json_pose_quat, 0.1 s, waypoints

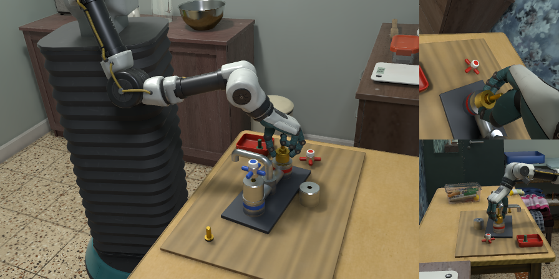R 521 -301 90, -1 -2 -100, 96 26 -1, 30, tips 16 24 124, 24 68 125, 7 69 125, -10 41 57, -21 40 52. Base. Camera 512 -1253 682, -16 85 -50, 99 15 -7
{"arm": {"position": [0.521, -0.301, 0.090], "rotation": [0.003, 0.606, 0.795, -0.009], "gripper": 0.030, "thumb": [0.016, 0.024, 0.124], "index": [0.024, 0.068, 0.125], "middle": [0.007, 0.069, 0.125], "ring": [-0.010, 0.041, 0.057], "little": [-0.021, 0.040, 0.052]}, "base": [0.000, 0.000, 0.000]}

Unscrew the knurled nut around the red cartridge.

{"arm": {"position": [0.521, -0.303, 0.090], "rotation": [0.001, 0.408, 0.913, -0.005], "gripper": 0.016, "thumb": [0.016, 0.037, 0.120], "index": [0.023, 0.060, 0.123], "middle": [0.006, 0.063, 0.123], "little": [-0.020, 0.040, 0.052]}}
